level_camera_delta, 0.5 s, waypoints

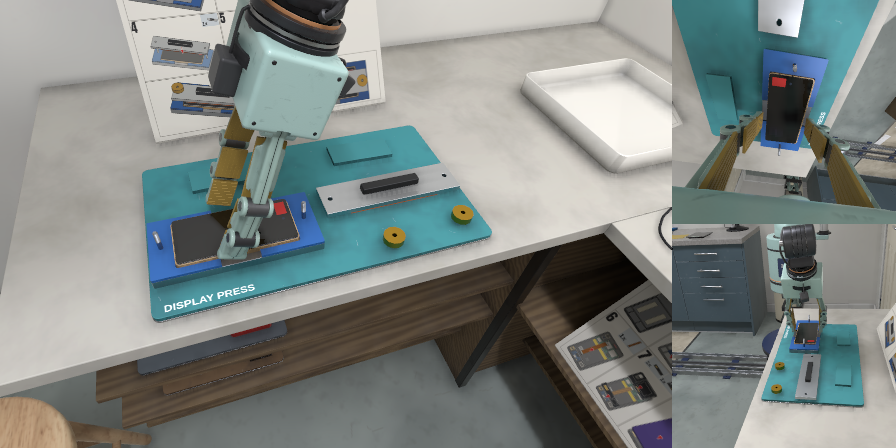R -116 403 371, -35 93 -12, 33 0 -94, 83. Base. Camera 461, 3 74 67, 100 -5 0

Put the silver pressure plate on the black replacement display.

R502500493500500500500 B500500500
